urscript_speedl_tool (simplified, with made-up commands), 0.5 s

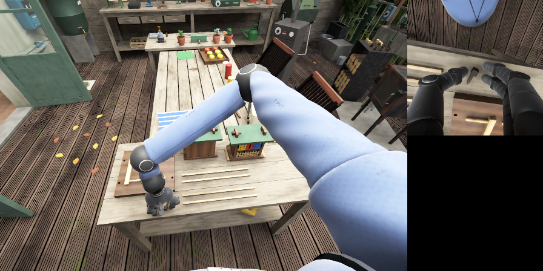R -179 825 310, 0 100 0, -97 0 -24, 30, tips 0 -27 176, 15 26 178, -15 25 178. Base. Camera 863, 0 73 68, 100 0 0

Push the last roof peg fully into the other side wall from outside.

speedl(in_tool([0.001, -0.001, 0.029, 0.00, 0.00, 0.00]), a=5)
rq_move(205)
set_thumb([0.000, 0.000, 0.000])
set_index([0.000, 0.000, 0.000])
set_middle([0.000, 0.000, 0.000])
set_base([0.000, 0.000, 0.000])
